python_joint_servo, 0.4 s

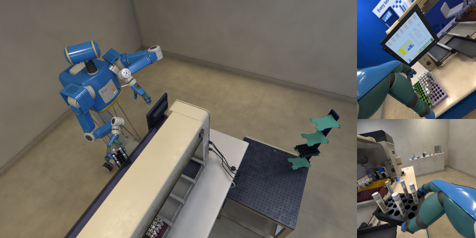R joints -1 12 -12 132 128 109 -58, 450 -362 443, 71 -35 -61, -45 -89 -1, 81, tips 15 1 125, 23 98 125, 6 96 125. L joints 93 48 -63 130 -109 100 -82, 442 8 616, 0 0 -100, -100 0 0, 96, tips 15 12 123, 21 -106 124, 4 -106 125. Torso joints 754. Base. Camera 1296 -808 1693, -37 54 -76, 88 47 -9
right.servo_j([-0.012, 0.208, -0.216, 2.307, 2.227, 1.905, -1.013])
right.gripper.move(0.081)
right.move_thumb(0.015, 0.001, 0.125)
right.move_index(0.023, 0.098, 0.125)
right.move_middle(0.006, 0.096, 0.125)
left.servo_j([1.630, 0.839, -1.095, 2.267, -1.898, 1.748, -1.424])
left.gripper.move(0.096)
left.move_thumb(0.015, 0.012, 0.123)
left.move_index(0.021, -0.106, 0.124)
left.move_middle(0.004, -0.106, 0.125)
torso.move(0.754)
base.move(0.000, 0.000, 0.000)

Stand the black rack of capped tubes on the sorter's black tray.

right.servo_j([-0.008, 0.205, -0.226, 2.307, 2.215, 1.911, -1.013])
right.gripper.move(0.066)
right.move_thumb(0.016, 0.030, 0.124)
right.move_index(0.022, 0.079, 0.126)
right.move_middle(0.006, 0.082, 0.125)
left.servo_j([1.624, 0.853, -1.091, 2.276, -1.898, 1.743, -1.428])
base.move(0.002, -0.037, -0.001)
